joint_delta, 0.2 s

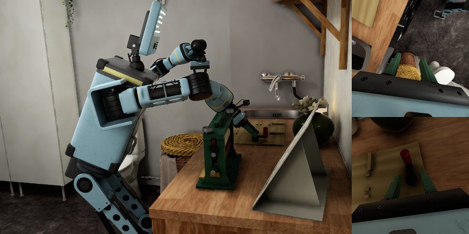R joints 126 0 -117 79 -121 71 105, 646 0 935, 69 -18 -71, -25 -97 0, 46. L joints 154 75 -99 105 -72 114 -54, 402 437 1141, 0 0 -100, -100 -5 0, 46. Torso joints 416. Base. Camera 388 -1627 1381, -7 98 -21, 100 6 -6

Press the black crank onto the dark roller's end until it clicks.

R484497492496485494511500
